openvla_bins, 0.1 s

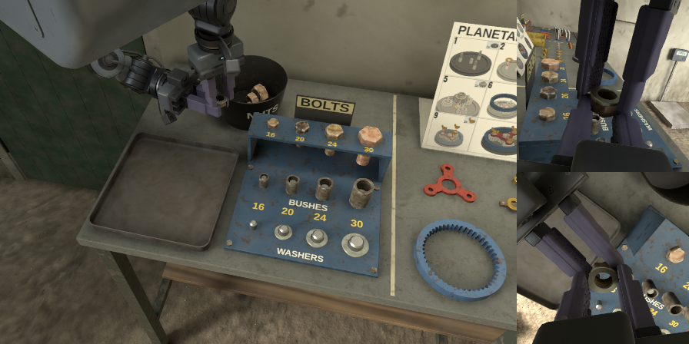R -79 -157 871, -1 62 78, 83 -43 35, 30. L -82 -141 896, 89 36 -28, -45 70 -56, 23. Base. Camera 804, 1 -62 -78

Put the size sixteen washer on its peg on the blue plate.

128 128 128 128 128 128 1 128 128 128 128 128 128 1 128 128 128
